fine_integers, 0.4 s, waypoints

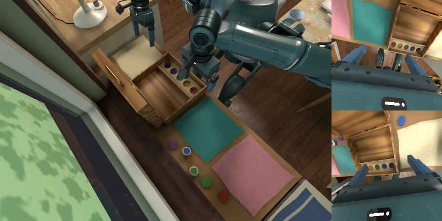R 398 -208 262, 27 18 -95, 3 -98 -18, 110. L 397 128 330, 0 0 -100, 0 -100 0, 110. Base. Camera 635 324 829, -14 -33 -93, -77 63 -10
39819,-20826,26174,-29274,-62,-4010,11000,39666,12837,32964,-31413,-26,-11,11000,0,0,0

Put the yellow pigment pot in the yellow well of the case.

39625,-20720,26103,-30545,-237,-4520,11000,39659,12823,32999,-31418,-23,-14,11000,-12,-5,1
